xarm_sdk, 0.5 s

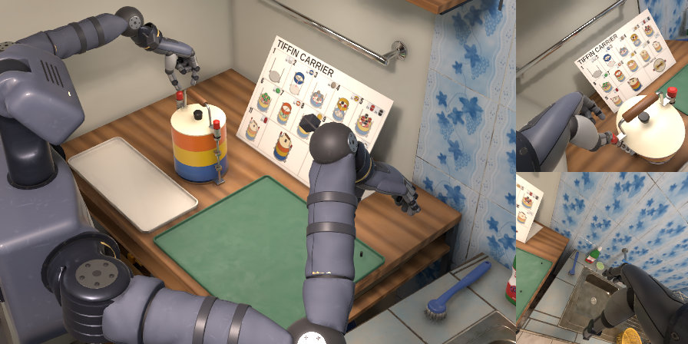R 569 -227 392, 0 0 -100, 100 0 0, 96, tips 15 -12 123, 21 106 124, 4 106 125, -13 107 122, -28 104 102. L 551 571 220, 6 -17 -98, -100 -1 -6, 14, tips 15 -26 125, 15 -67 126, 6 -43 74, -10 -40 66, -21 -39 59. Base. Camera -93 -1064 1332, 36 69 -63, 88 -47 -1
right.set_servo_cartesian([568.9, -227.5, 392.4, -180.0, 0.0, 90.0])
right.set_gripper_position(850)
right.move_thumb(15.0, -12.0, 123.1)
right.move_index(21.1, 105.6, 124.2)
right.move_middle(4.0, 106.3, 125.3)
right.move_ring(-12.5, 106.7, 121.6)
right.move_little(-28.1, 104.4, 102.2)
left.set_servo_cartesian([551.0, 571.1, 219.8, -176.7, -9.9, -90.2])
left.set_gripper_position(121)
left.move_thumb(15.1, -26.2, 125.0)
left.move_index(15.1, -66.9, 125.7)
left.move_middle(5.9, -43.0, 73.8)
left.move_ring(-10.0, -39.8, 65.5)
left.move_little(-21.2, -38.7, 59.4)
base.move(0.0, 0.0, 0.0)

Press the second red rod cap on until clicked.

right.set_servo_cartesian([569.0, -227.5, 392.3, -180.0, 0.0, 90.0])
left.set_servo_cartesian([541.0, 560.6, 255.6, -176.6, -9.9, -90.2])
left.set_gripper_position(212)
left.move_thumb(15.1, -19.6, 125.0)
left.move_index(15.1, -73.9, 125.7)
left.move_middle(5.7, -43.1, 74.1)
left.move_ring(-10.1, -39.8, 65.7)
left.move_little(-20.9, -38.8, 59.4)
base.move(0.0, 0.1, 0.0)
